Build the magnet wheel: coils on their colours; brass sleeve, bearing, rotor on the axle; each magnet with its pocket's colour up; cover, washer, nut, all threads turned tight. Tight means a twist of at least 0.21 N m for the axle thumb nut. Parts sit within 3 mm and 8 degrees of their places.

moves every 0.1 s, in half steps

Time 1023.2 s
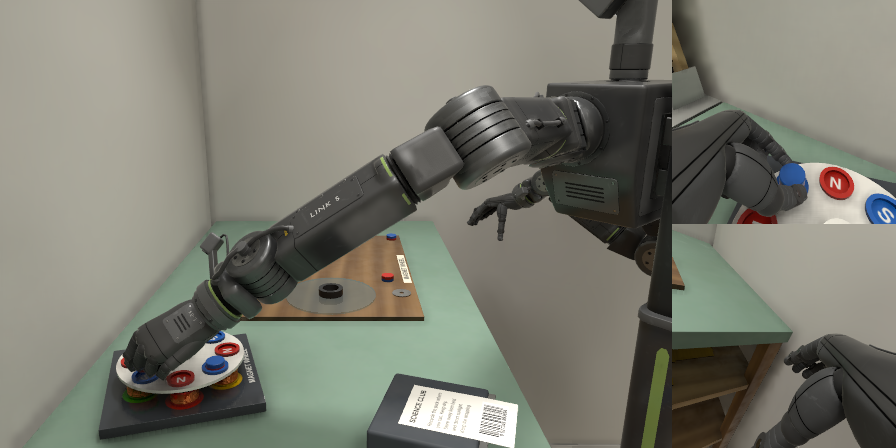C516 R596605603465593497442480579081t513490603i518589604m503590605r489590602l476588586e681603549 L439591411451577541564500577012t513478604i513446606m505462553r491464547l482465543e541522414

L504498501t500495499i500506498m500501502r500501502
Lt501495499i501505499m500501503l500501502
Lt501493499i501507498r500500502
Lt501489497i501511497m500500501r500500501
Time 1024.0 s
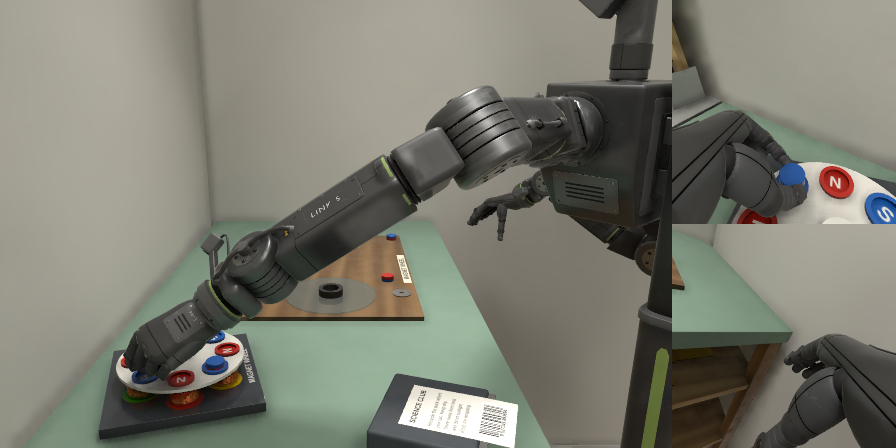C516 R596605603464593497442480579081t513490603i518589604m503590605r489590602l476588586e681603549 L439591411451577541564500577011t513478604i513446606m505462554r491464548l481465543e542522413

L502498501t501491498i501510497m500500499r500500499
L500504500496500499500t501492498i501509497
L499508502t501493499i501508498
L500510500i501507498m500500501r500500501l501500501
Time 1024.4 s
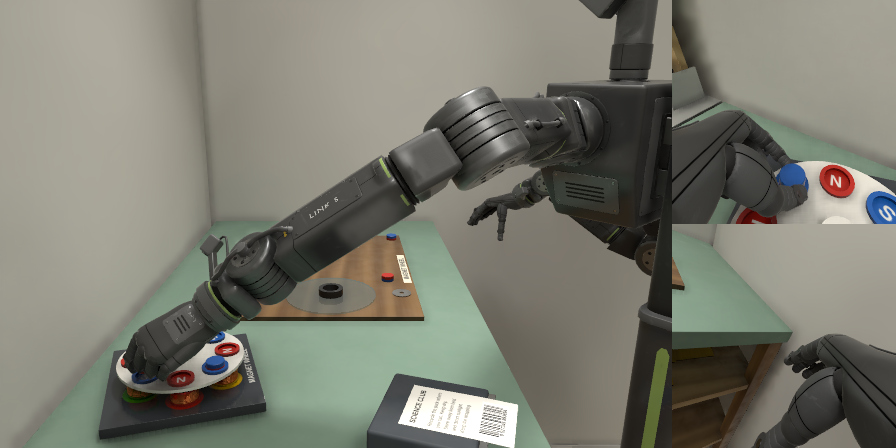C516 R596605603464593497442480579081t513490603i518589604m503590605r489590602l476588586e681603549 L439592411451577540564501576012t513479605i513446605m505462553r491464547l481465543e541522414

L500510500498500499500t500490498i501509498
L502510501l501500500
L502510501t500491498i501508498r500500499
Lt500494498i501507498
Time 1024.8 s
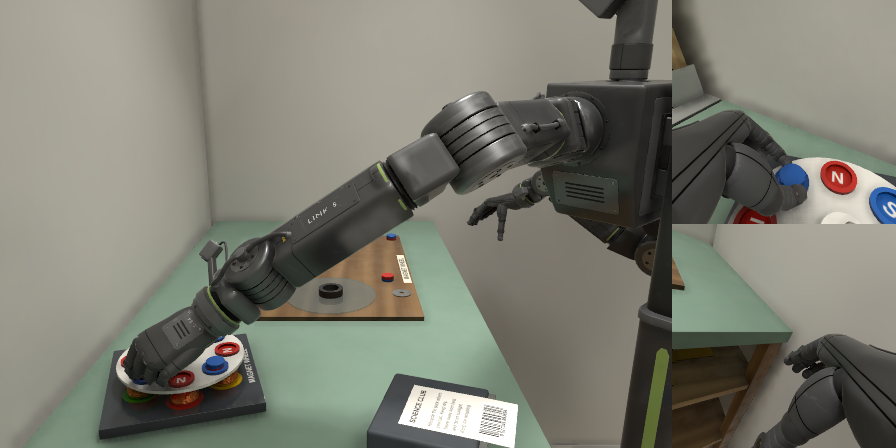C516 R596605603464593497442480579081t513490603i518589604m503590605r489590602l476588586e681603549 L439594411452578540564501576011t513478605i513446606m505462554r492464548l482465543e540523414

Lt501495499i501506499m500500501r500501501l500501501
Lt500496499i500504499m500501502r500501502l500501502
Lt500495499i501506498m500501503r500501503
hold
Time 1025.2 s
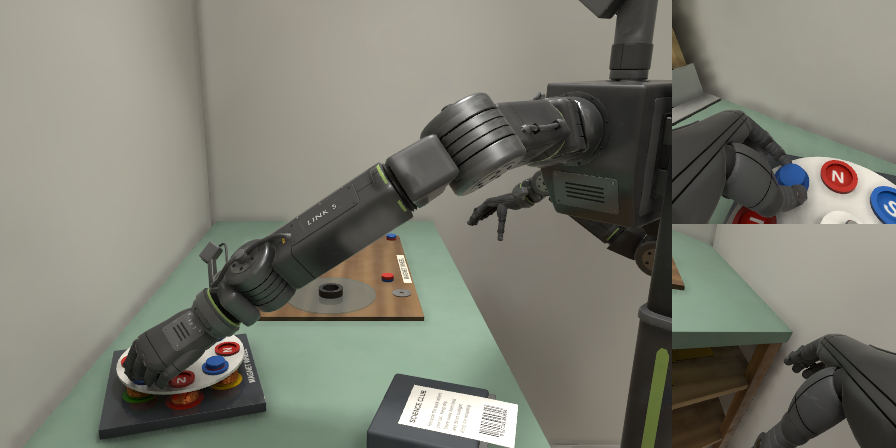C516 R596605603464593497442480579081t513490603i518589604m503590605r489590602l476588586e681603549 L439594411452578540564501576011t513479604i513446605m506463556r492465550l482466545e540524414

Lt500494499l500500501
Lt500490498i501510498
Lt501485496i502515495m500499499r500499499l500500499
Lt501482495i503518494m500500498r500499498
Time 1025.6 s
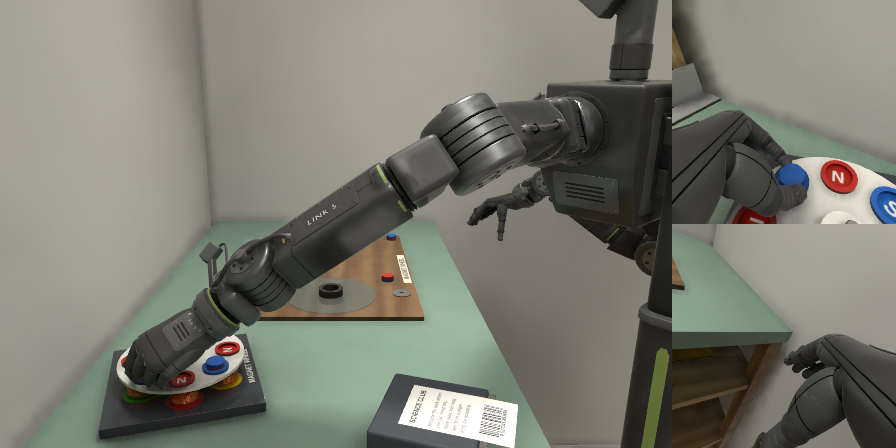C516 R596605603464593497442480579081t513490603i518589604m503590605r489590602l476588586e681603549 L439594411452578540564501576011t513478604i513446605m506463556r492465550l482466545e540524414

Lt501484495i503517494
Lt500487497i502514496m500500498r500499498l500499498
Lt500489497i502512496
Lt500490498i502511497m500499498r500500498
Lt500492498i501510497
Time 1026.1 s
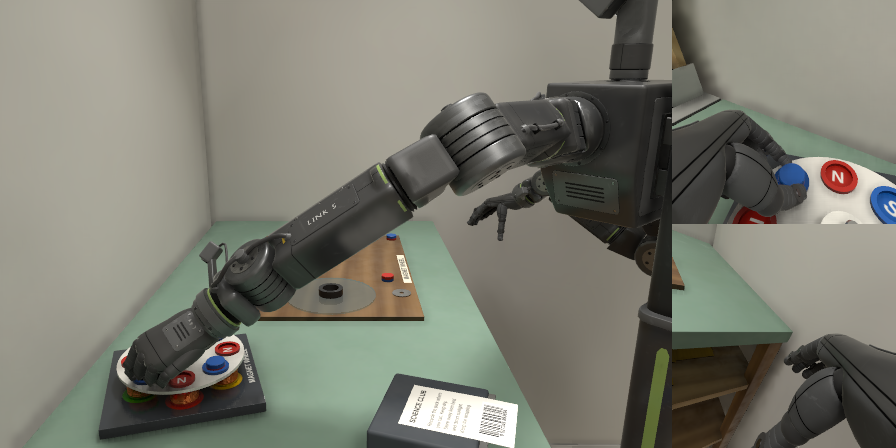C516 R596605603464593497442480579081t513490603i518589604m503590605r489590602l476588586e681603549 L439594411452578540564501576011t513478604i513446605m506463553r492464547l481465543e540524414

Lt500493499i501508498
Lt500494499m500500501r500500501l501500501
Li501507498m500500502
Lt500497499i501503499m500500501l500500501
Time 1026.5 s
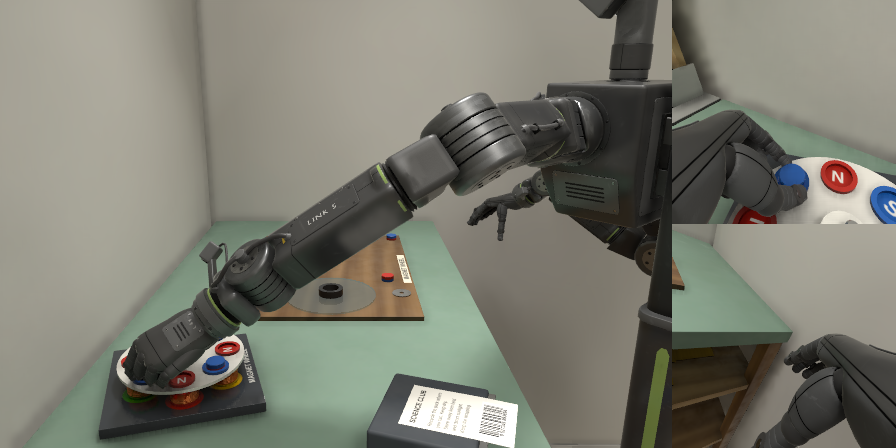C516 R596605603464593497442480579081t513490603i518589604m503590605r489590602l476588586e681603549 L439594411452578540564501576012t513479605i513446605m506462554r492464548l482465543e540524414

Lt500499500i500501500m500500499r500500499l499500499
Lt500501500i500499500
Lt500502500i500499500l500500499
Lt500502500i500498500
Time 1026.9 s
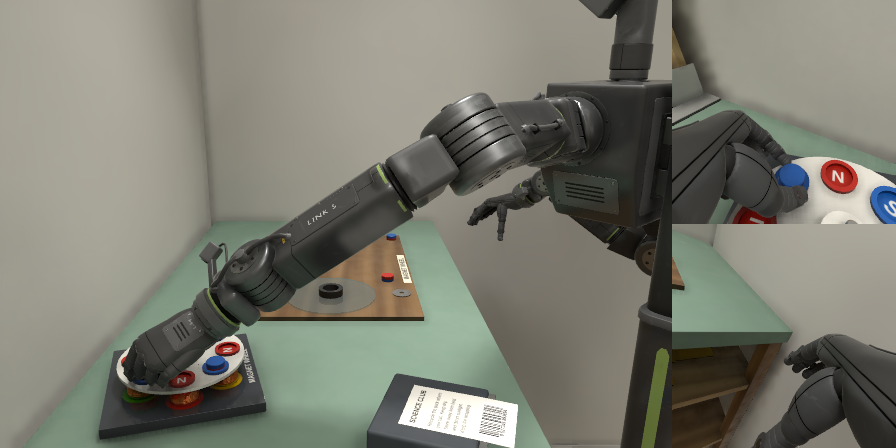C516 R596605603464593497442480579081t513490603i518589604m503590605r489590602l476588586e681603549 L439594411452578540564501576014t513480605i513444606m506463553r492464547l481465542e540524414

Lt500503500i500497500
Lt500505500i500494500m500501503r500500502l500500501
Lm500500505r500501503l501502505
Lt500501500m500500506r500502506l501501503
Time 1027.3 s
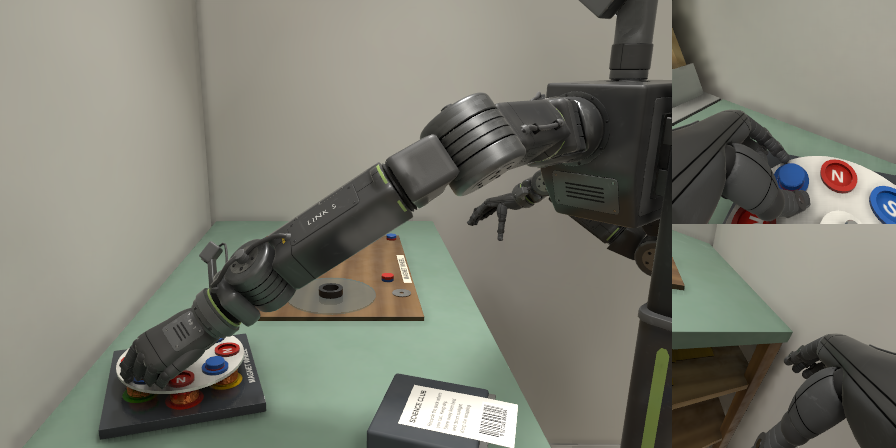C516 R596605603465593497442480579081t513490603i518589604m503590605r489590602l476588586e681603549 L439594411452578540564501576021t513485605i513438606m506463556r492465549l482466545e540524414

Lm500500505l501501505
L504488501m500500504r500500503
L504472501m500500503r500500502l500501503
L502456501496500494500r500500502
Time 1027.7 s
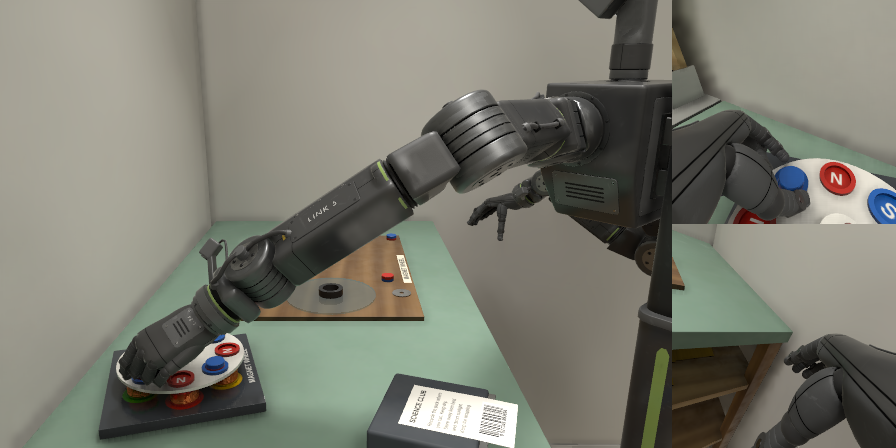C516 R596605603465593497442480579081t513490603i518589604m503590605r489590602l476588586e681603549 L439593411452578540564501576020t513484605i513438606m506463561r492466554l482467549e541523414

L501448503486500486500l500500501
L500446506479500477500
L499452514474500468500r500500501
L498460521472500463500
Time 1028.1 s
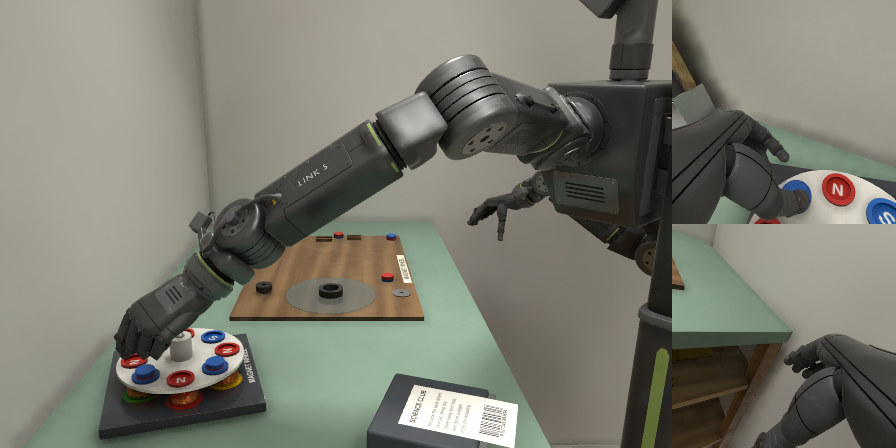C516 R596605603464593497442480579081t513490603i518589604m503590605r489590602l476588586e681603549 L439585411461587531564501577020t513484605i513438606m506463562r492466555l482467550e538513417

L501466526470500460500
L502472529469502460500
L503476531468502462500
L502480533470500462500
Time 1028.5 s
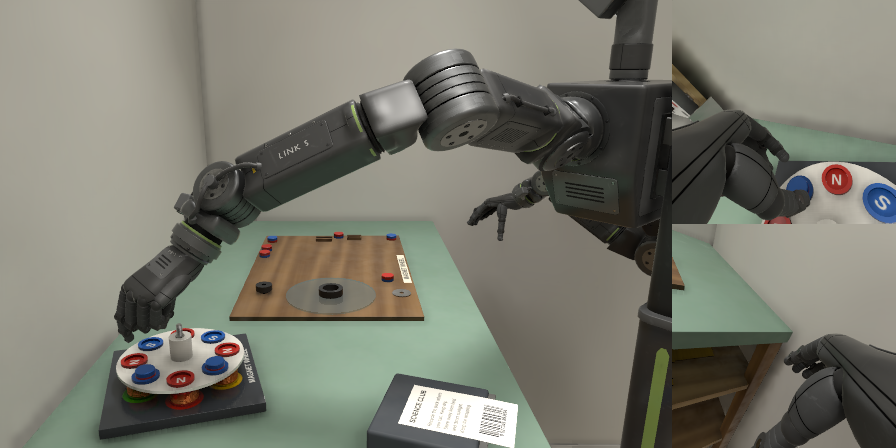C516 R596605603465593497442480579081t513490603i518589604m503590605r489590602l476588586e681603549 L439581415481597516565501576020t513484605i513438606m506463562r492466555l482467550e534512421

L502486537471500465500
L503488536474500468500
L505492532480500475500
L506494524485500483500
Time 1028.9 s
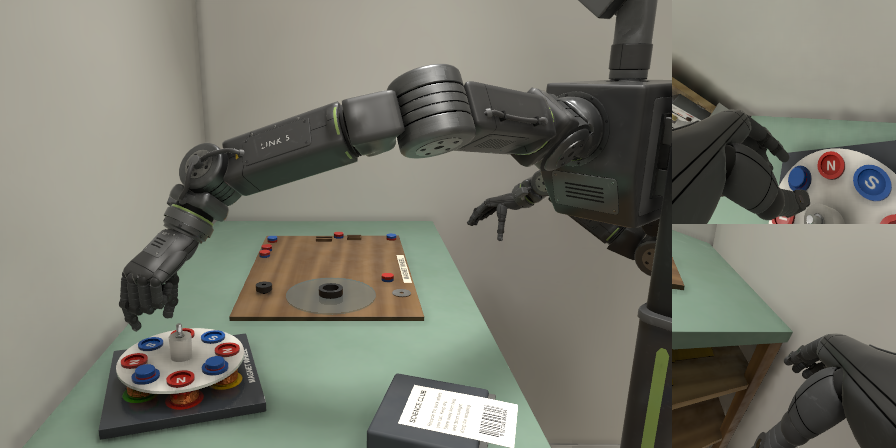C516 R596605603465593497442480579081t513490603i518589604m503590605r489590602l476588586e681603549 L440580420497600502565500576020t513484605i513438606m506463562r492466555l482467550e530515425

hold
L504496506
hold
hold
hold
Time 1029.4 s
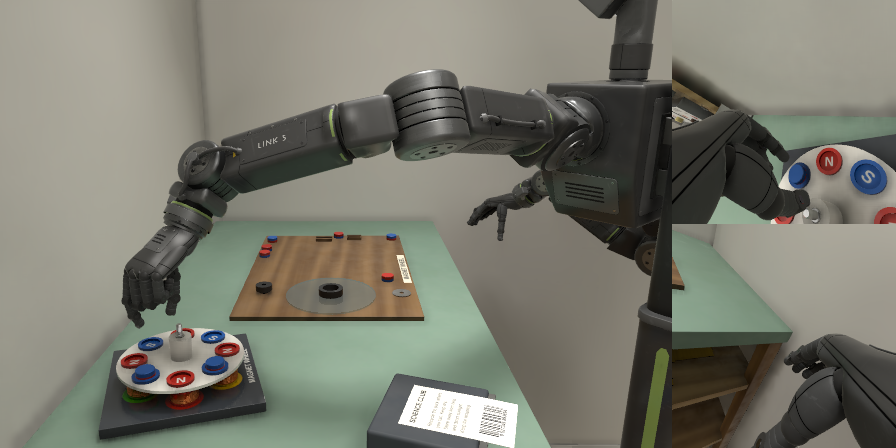C516 R596605603465593497442480579081t513490603i518589604m503590605r489590602l476588586e681603549 L440580421500600500565500576020t513484605i513438606m506463562r492466555l482467550e528516426

hold
Lt499503500i500496500m499500504
Lt499511501i502487501m499496519
Lt499520500i505480500m498477537
Lt500523498i506479498m499457538
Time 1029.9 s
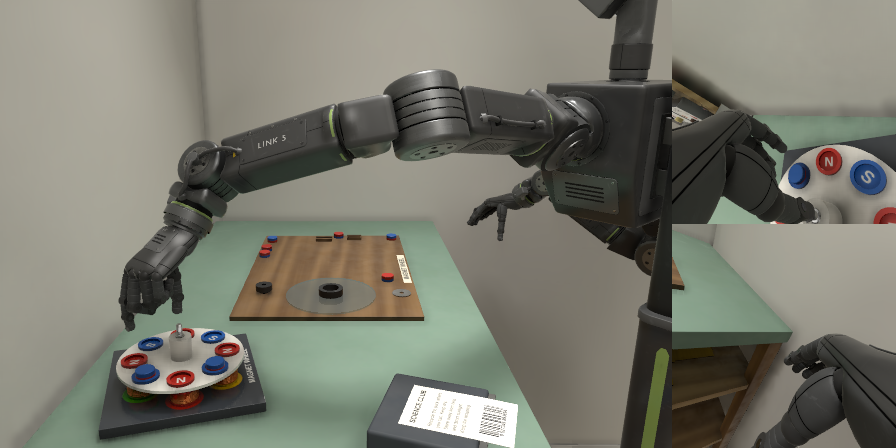C516 R596605603465593497442480579081t513490603i518589604m503590605r489590602l476588586e681603549 L440580421500600500565500576046t512497606i516422606m503454590r492466555l482467550e528516426

Lt500518498i505486498m500457524
Li503492498m502469507
Lm502483500
hold
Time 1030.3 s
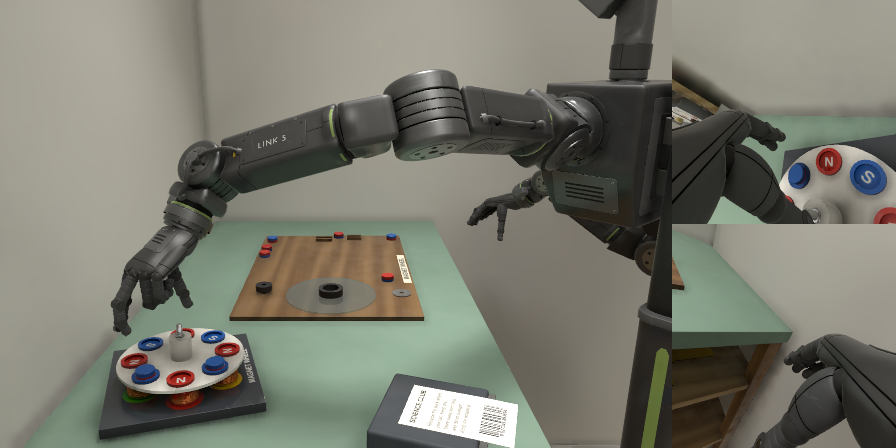C516 R596605603465593497442480579081t513490603i518589604m503590605r489590602l476588586e681603549 L440580421500600500565500576080t512511603i519413605m505413605r492466555l482467550e528516426

hold
hold
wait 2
L505498519500502500500t500492501i501502500m500505500
L508500540500508500500t500486501i501508500m500510500
